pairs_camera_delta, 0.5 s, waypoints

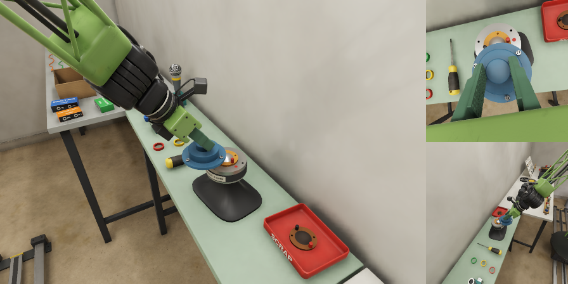R -16 1 601, 54 45 71, 53 48 -70, 34. Base. Camera 530, -2 -82 -57

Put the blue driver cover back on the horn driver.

position x=+16 y=-6 z=+8 rotation rx=-0.1 ry=+0.0 rz=+0.0 grip=-10 | base forward=+0 left=+0 turn_left=+0.0
